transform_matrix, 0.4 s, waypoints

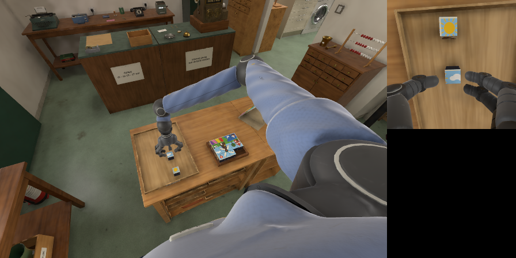R 671 -160 74, -3 1 -100, 23 97 1, 52, tips 0 -38 162, 15 37 163, -15 37 164. Base. Head -28 50. Camera 126 -42 959, 56 -30 -77, -47 -88 0
matrix: -0.973 0.230 -0.034 0.671 0.230 0.973 0.013 -0.160 0.036 0.005 -0.999 0.074; gripper: 0.052; thumb: 0.000 -0.038 0.162; index: 0.015 0.037 0.163; middle: -0.015 0.037 0.164
base: 0.000 0.000 0.000
head: -0.488 0.874

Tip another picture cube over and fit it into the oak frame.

matrix: -0.980 0.197 0.007 0.671 0.197 0.980 0.003 -0.159 -0.007 0.004 -1.000 0.065; middle: -0.015 0.037 0.163
head: -0.487 0.874
